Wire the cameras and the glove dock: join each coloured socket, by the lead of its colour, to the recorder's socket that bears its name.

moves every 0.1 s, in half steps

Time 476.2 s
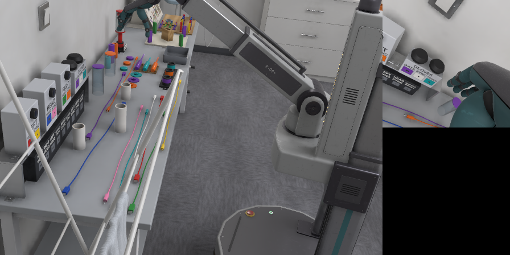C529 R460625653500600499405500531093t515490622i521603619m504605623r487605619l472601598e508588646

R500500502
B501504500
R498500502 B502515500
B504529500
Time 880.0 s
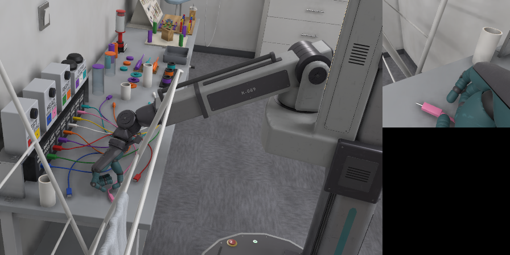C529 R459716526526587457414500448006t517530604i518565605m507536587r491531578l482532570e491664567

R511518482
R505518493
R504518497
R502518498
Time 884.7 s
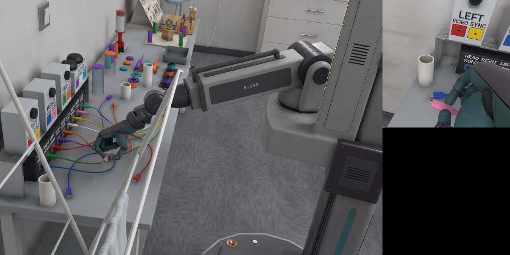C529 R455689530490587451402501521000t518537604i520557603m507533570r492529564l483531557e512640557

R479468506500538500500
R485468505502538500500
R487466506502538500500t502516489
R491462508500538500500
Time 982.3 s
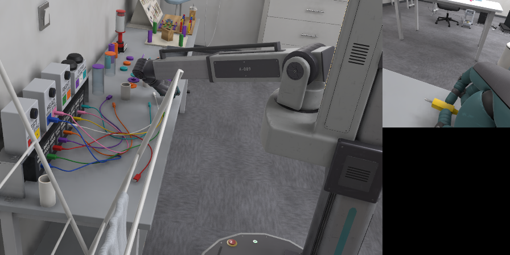C529 R498715710504587550600500491000t518537603i519559603m507532570r492528564l483531556e486666670

R500480498
R499458494500498500500
R494440479500492498500
R492430463500486498500
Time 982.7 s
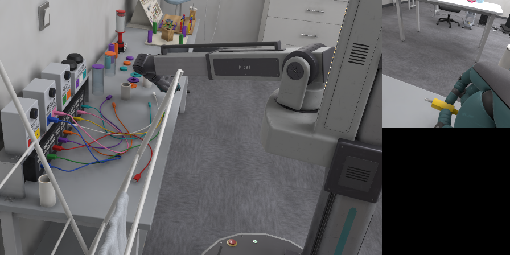C529 R497708708503587550600500493000t518537603i519559603m507532570r492528564l483531556e486659667

R487420449500480500500
R486416440500478500500t500504497i501493497
R480420430500476500500t500506496i501492496
R479430422502474500500t500508495i502490495
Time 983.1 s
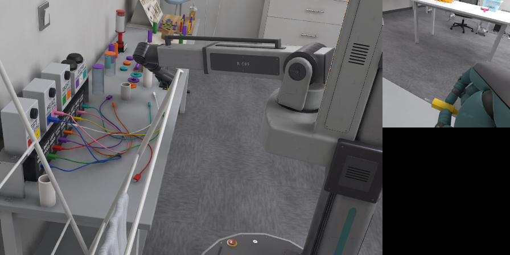C529 R494692697497587550600500507000t518537603i519559603m507532570r492528564l483531556e489644651

R476444415502474500500t501509493i503489493
R475456409500474500500t501511492i503488492
R472470403498474500500t502512491i503487491
R469482400500474500500i503487492
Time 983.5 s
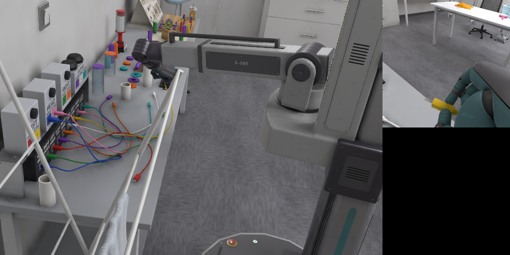C529 R488680676486587548596500528000t518537603i519558603m507532570r492528564l483531556e492635630

R469488398500474500500t501516490i503485491
R469492398498476500500
R469492400498476500500
R469492400500474500500
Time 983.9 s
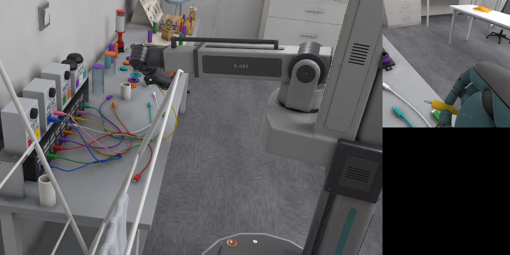C529 R481678653477586545589500546000t517537604i520557603m507533570r492528564l483531556e493633608

R469492400500474500500
R469492400498474500500
R469492400498476500500
R469492400498476500500
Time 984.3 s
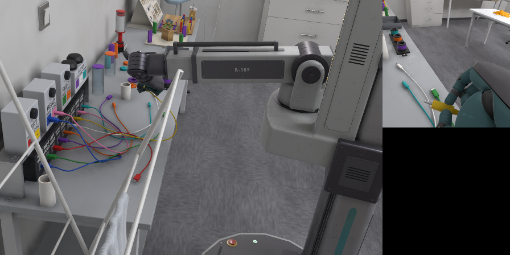C529 R475676634470586541580500560000t517537604i520557603m507533570r492528564l483531556e495631589

R469492400498474500500
R467490400498474500500t503516488
R467490400498474500500
R467492400500474500500
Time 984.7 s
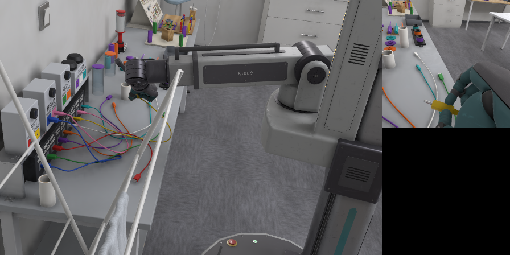C529 R468674609462586533566500575000t517537604i520557603m507533570r492528564l483531556e496629571

R467492400500474500500
R467490400498474500500
R463490403498474500500
R459492403498474498500
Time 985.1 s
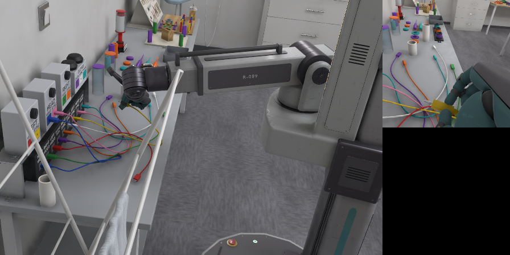C529 R461672587457586526551499586000t517537604i520557603m507533570r492528564l483531556e496628553

R452494407498474498500
R444496410498474500500
R437496415498474500500
R432496420498476498500
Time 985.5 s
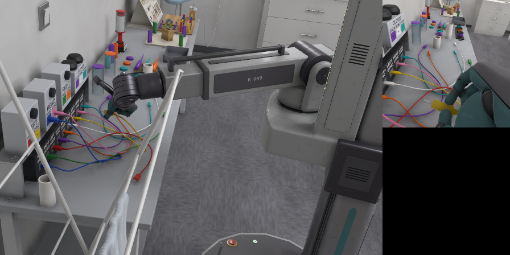C529 R450670566453587517534499594000t517537604i520557603m507533570r492528564l483531556e490627539

R426498423498476498500
R421500426498474500500t503517488i502486492
R419504430498476500500
R419508439498478500500
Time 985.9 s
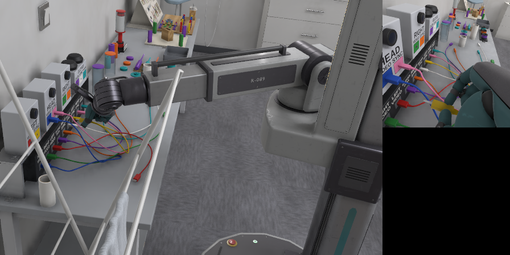C529 R433670549452587508517500599000t518537604i520557604m507533570r492528564l483531556e479626527

R425514454500482500500
R435522472500488500500
R441532490498494500500
R445538499
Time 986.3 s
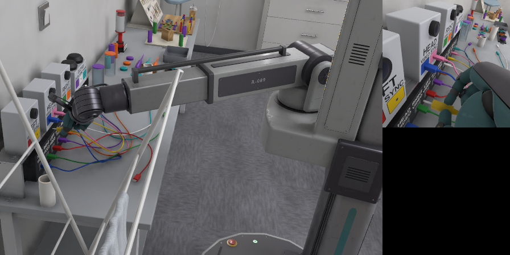C529 R421674542452588504508499600000t518537604i520557604m507533570r492528564l483531556e468630522

R452536504
R461530507500498500500
R477518506t503515488i501488492
Rt503511492i501492496m500500499r500500498l501500500
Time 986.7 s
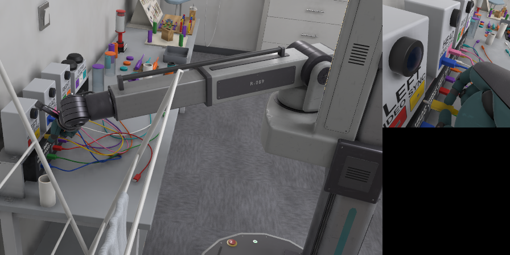C529 R411682542452588503507500600000t518537604i520557604m507533570r492528564l483531556e460636522

Rt503508493i500494497
hold
Rt501508494
hold
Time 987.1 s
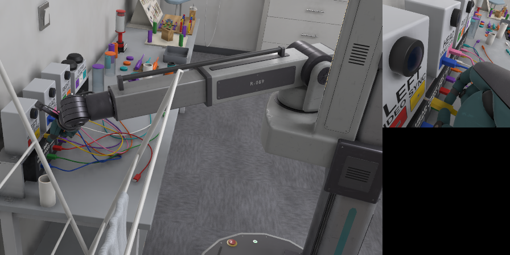C529 R411681542452588503507500600000t520537604i520559605m507532569r492528564l483531556e460636522

hold
hold
hold
R493500507499502496500
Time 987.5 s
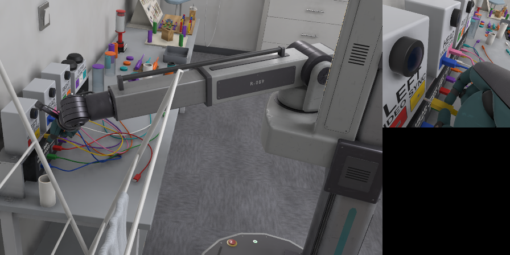C529 R411681542452588503507500600000t519537604i520558605m507532569r492528564l483531556e460636522

R488500510499502492500
R485500509499500492500
R488500504
R492500501
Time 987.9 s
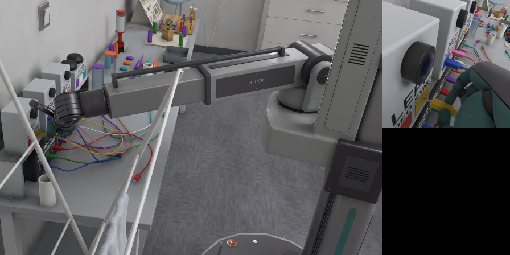C529 R409682544456590503507500600000t519537603i520558605m507532569r492528564l483531556e456635523

R492500501
Rt501509494i501491495
Rt502511493i502490494l501500501
R494502503t502513492i502488493
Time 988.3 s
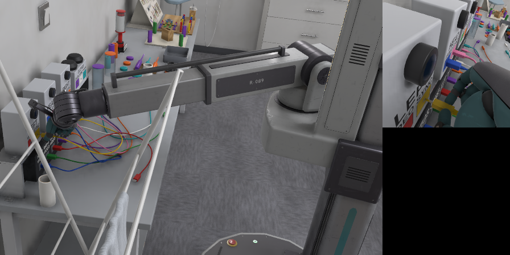C529 R408681543456590503507500600000t519537603i519558604m507532569r492528564l483531556e455635523

Rt502514490i502487492
Rt501510493i499491495
Rt502511493
Rt502510493i501492496
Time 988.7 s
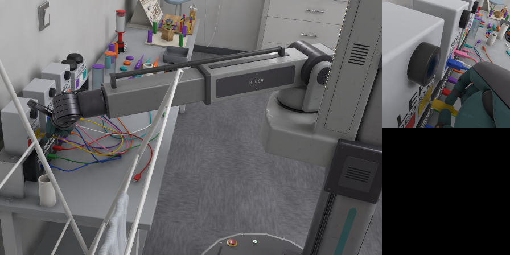C529 R408682543456590503507500600000t518537604i519558604m507532569r492528564l483531556e455635523

R498500502500500502500t502509494
R496502503501500506500t502510493
R492502503499498506500t502512492i502490494
R487502504501498504500t503514491i503488493
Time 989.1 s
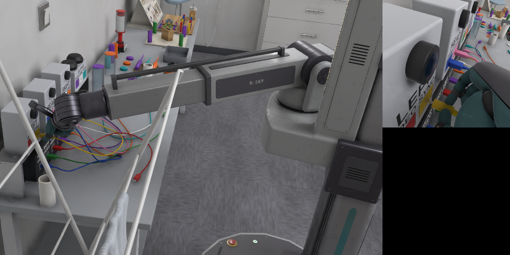C529 R407682543453588503506500600000t518537604i519558604m507532569r492528564l483531556e456636523

R487500504500500502500t503515489i503487492
Rt503517488i503486491
R492500503
hold
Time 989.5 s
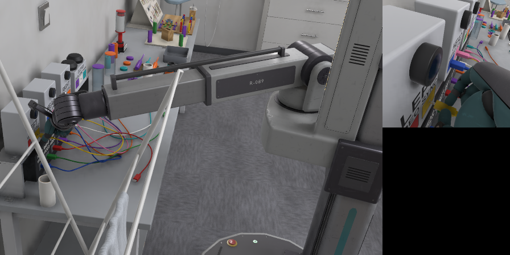C529 R406682544452588503506500600000t518537604i519557604m507532569r492528564l483531556e455637523

hold
hold
hold
R488500504
R482502503
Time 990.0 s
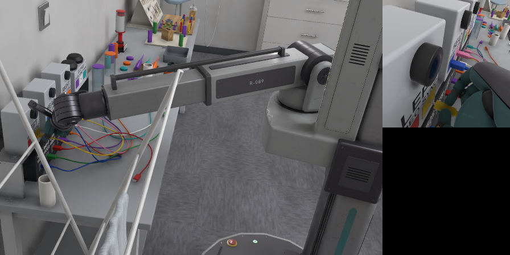C529 R406682544452588503506500600000t518537604i519558604m507532569r492528564l483531556e455637523

R480502503
R479502506
hold
hold
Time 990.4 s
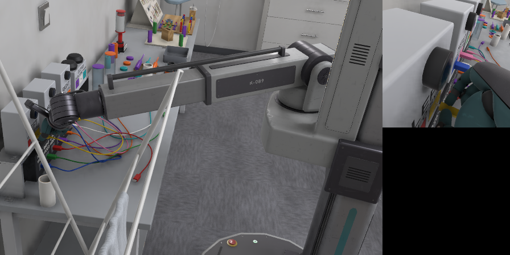C529 R404682544452588503506500600000t518538603i519557603m507532569r492528564l483531556e453636523

R490504504
hold
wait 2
R495504505t503513492i502489494r500500499l500500501
R497504505t501505497i501496498l500500501
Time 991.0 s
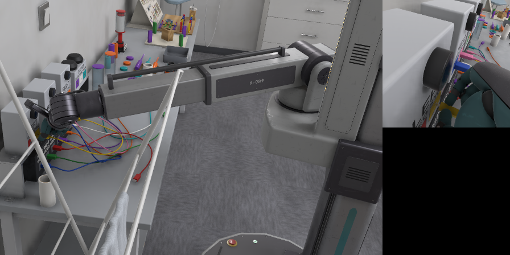C529 R404682544452588503506500600000t518537604i519557603m507532569r492528564l483531556e453636523

R499504504t500499500i500501500r499500500l501500500
Rr499500500l501500500
Rt500499500i500501501r500500499
R499502504t500499500i500501501r500500499
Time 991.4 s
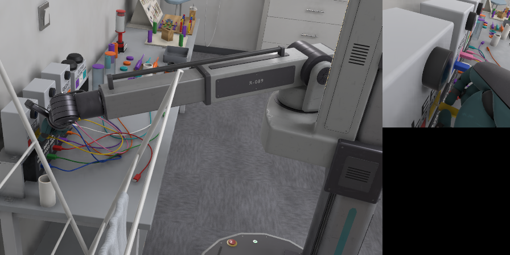C529 R404682544452588503506500600000t518536603i519559604m507532569r492528564l483530556e453636523

R507502503t500496501i500503501
R514502502500500502500t499492501i499507501m500500505r500500503l500500503
R518502499t499492501i498508501m500501511r500501506l500500509
R520500499500502502500t499496500i498504501m500502511l500500507
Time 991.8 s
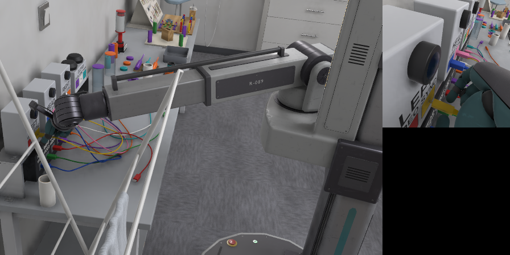C529 R407682543451587503506500600006t517528604i518566605m507533577r492529569l483530561e456637523

R520500499498502502500t500501500i499500500m499502510r499502509l500501509
R518500497i500499500m499503507
R510500498r499502506l500501505
Rm500501503r500501503l500502504
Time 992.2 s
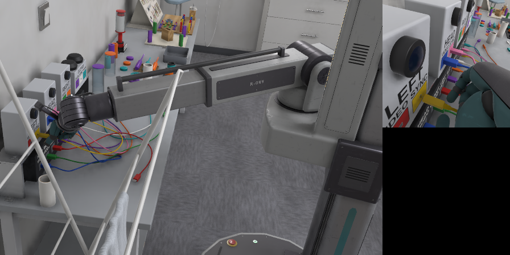C529 R410682543450587503507500600006t518530604i518566605m506536585r491531577l482531568e459637522

Rm500501502l500501502
Rl500501502
R501500504t500501500i500498500m500501501
R501502506t500504500i501495499
R503502508502500502500i501495499
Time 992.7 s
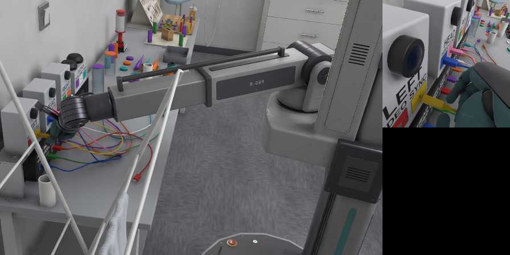C529 R410682543450587503507500600003t518532604i518563605m506536586r491531578l482532570e460637523

Rt500504500i501495499
R501500504500500500500i501495499
Ri501495499
Rt500502500i500495499
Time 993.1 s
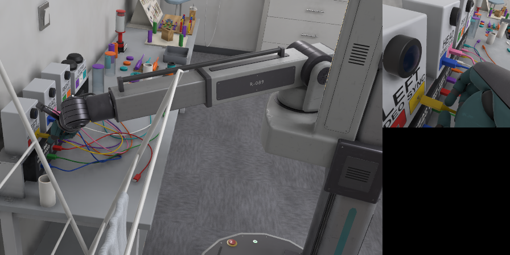C529 R410683544450586504507500600000t518536604i520557604m506536587r491531578l482532570e460638523

Rt500503500i500495499
Rt500504500
R496498501t500502498i500497498
R494496501t501507495i502492495m500499497r500499497l501500498
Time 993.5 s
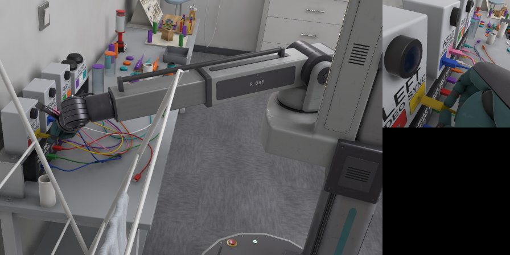C529 R410682543450586504507500600000t517537604i519555603m506536587r491531578l482532570e460637523

R492498501t502512492i503488491m500498496r500499496l502499496
R488500502t502514491i502487490m500498496r500499496
R486500500t502513492i501487490m500498496r500499496l502499496
R484500501m500498496r500499496l501499496
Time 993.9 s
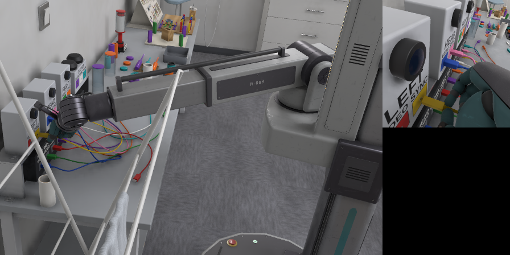C529 R409682544450586504508500600000t516539602i520555603m506534581r492530574l483531565e459637523

R482500501m500499496r500499496l501499496
R482502501m500499496r500499496l501499496
Rm501499496r500499496l501500497
R486502500m501499496r500499496
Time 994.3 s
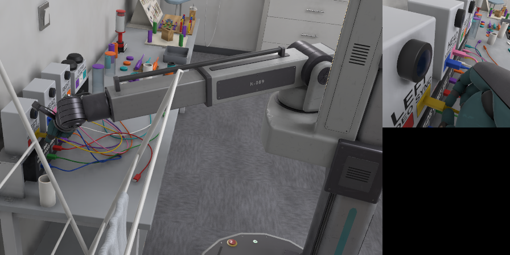C529 R408682544450586504508500600000t515539602i520555603m507533577r492529569l484530560e457638522

Rm500499496r500499496l500501498
Rm500499496r500499496
hold
R486500500m500500497r500500497l500500499
R484500501
R482500501
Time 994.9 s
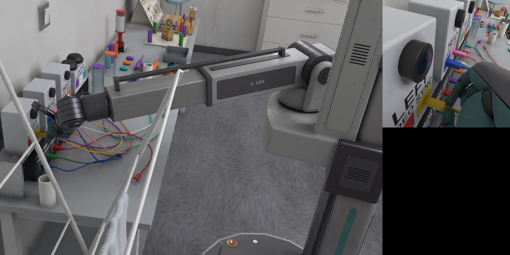C529 R408682543450586504508500600000t515540602i519555603m507532571r492528565l483531557e457638522

hold
hold
R490500502t505509495i503488492m500501500r500501499l500500502
R498500500t504501499i501498497m500500505r500500503l501499504
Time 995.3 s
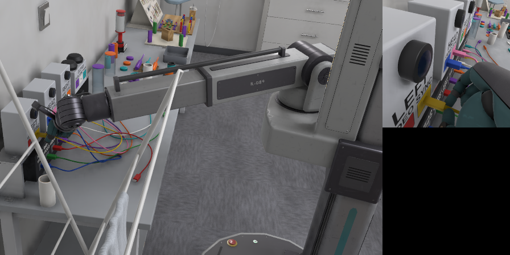C529 R408682543449586504508500600000t515540602i519555603m507532571r492528565l483531557e457638522

R500500502t502492503i499509501m500502509r499502509l500500507
R500500502t502488502i498513502m499504514l499501509
R500500502t502488502i498514503l499501507
Rt501492501i499507502m499502507r500501503
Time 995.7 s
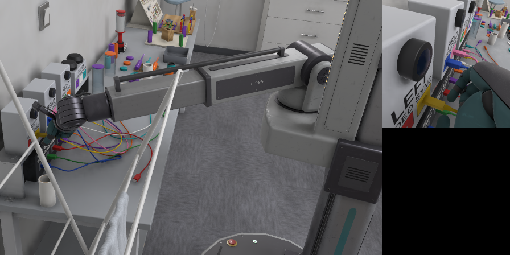C529 R408682543450586504507500600009t517528604i518568605m506536585r491530575l482531566e458637522

Rt500498500m500501503r500501503l500501502
Ri500499500r500501503l500501502
R502496502l500501502
R512482502l500501503
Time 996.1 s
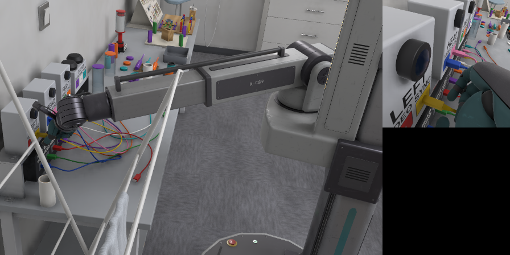C529 R409682543450586504507500600011t517527604i518569606m506536586r491531578l482532568e458637522

R522466500
R535454500500496500500
R541452501500492500500
R546466507500480500500
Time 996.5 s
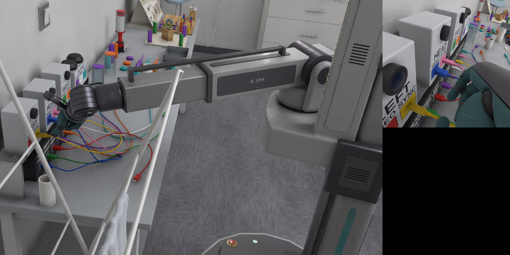C529 R416672543450586502502500600011t517527604i518569606m506536586r491531578l482532570e466630523

R547482512500470500500
R548494518500464500500
R546500519500462500500
R543502517500462500500
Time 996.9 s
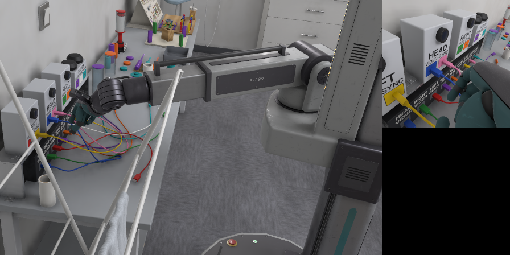C529 R427671545451586489476499597011t517527604i518569606m506536586r491531578l482532570e482628533

R543502515500462498500
R543500517500462498500
R544500519498462500500
R543500517498462500500
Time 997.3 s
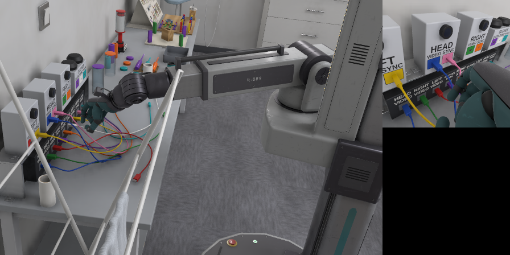C529 R436672548456586475450500586011t517527604i518569606m506536586r491531578l482532570e497627544

R541502517500462500500
R537502516500462500500
R531504515500462500500
R514506514500462498500
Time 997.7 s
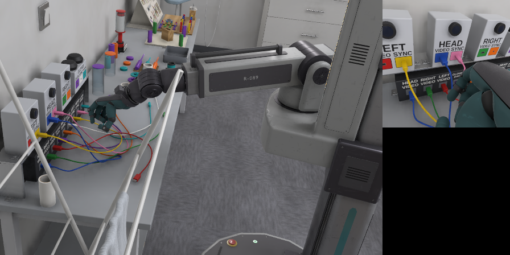C529 R444672550465587464428499569011t517527604i518569606m506536586r491531578l482532570e508628555

R502508512500460498500
R498508512500460500500
R503506516498462500500
R507506519498462500500
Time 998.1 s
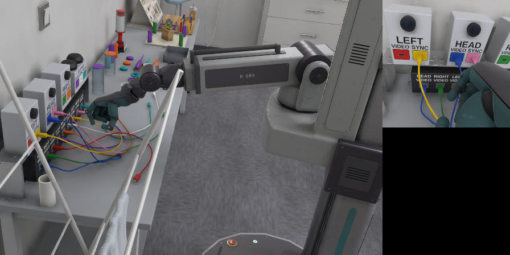C529 R445674552477586455411500546011t517527604i518569606m506536586r491531578l482532570e507629566

R512506520500462500500
R518506521500462498500
R524506522500460498500
R528504522500460500500
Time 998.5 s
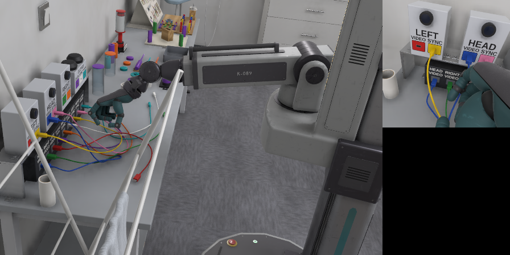C529 R449675556489587451403500523011t517527604i518569606m506536586r491531578l482532570e507630577

R532504523500462500500
R536502522500462500500
R540506522500460500500
R546522521500462498500
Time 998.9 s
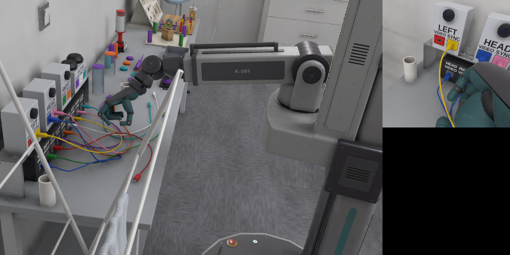C529 R458676561504587450400499491011t517527604i518569606m506536586r491531578l482532570e508630587

R549542516500464498500
R546566510500474498500
R539584504500486498500
R534588498500494498500
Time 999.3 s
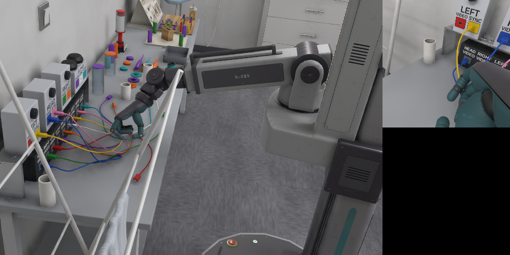C529 R467689562512586451403500476011t517527604i518569606m506536587r491531578l482532570e511641592

R532582497
R532578495
R532572495
R518564497
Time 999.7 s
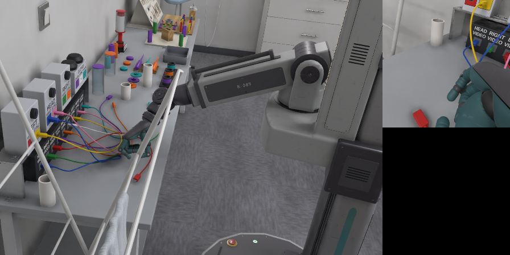C529 R475707560513586451403500475011t517527604i518569606m506536587r491531578l482532570e517654591

R502552502
R496532503
hold
hold
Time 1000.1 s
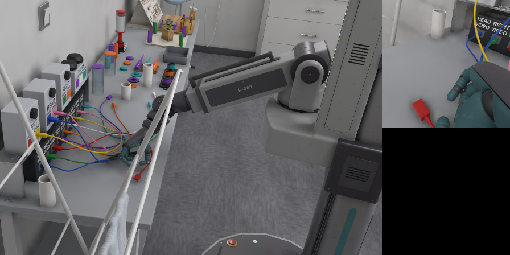C529 R475713560513586451403500475011t517527604i518569606m506536587r491531578l482532570e516660591

hold
R506504489500498502500t500499500i499501500
R512510474500496502500
R515514467500496500500i500501500
